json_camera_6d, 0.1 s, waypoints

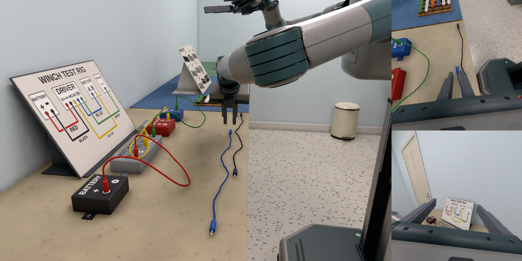R 79 -479 1164, -87 23 -45, -46 -3 89, 128. L 124 -38 1116, 10 58 81, 99 5 -15, 21. Camera 1187, 0 -95 -32
{"right": {"position": [0.079, -0.479, 1.164], "rotation": [-0.190, -0.973, -0.133, -0.464, -0.030, 0.886], "gripper": 0.128}, "left": {"position": [0.124, -0.038, 1.116], "rotation": [0.129, -0.814, 0.566, 0.987, 0.050, -0.153], "gripper": 0.021}}

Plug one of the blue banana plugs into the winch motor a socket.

{"right": {"position": [0.079, -0.479, 1.163], "rotation": [-0.189, -0.973, -0.134, -0.464, -0.032, 0.885], "gripper": 0.128}, "left": {"position": [0.126, -0.030, 1.127], "rotation": [0.125, -0.815, 0.565, 0.987, 0.046, -0.152], "gripper": 0.021}}
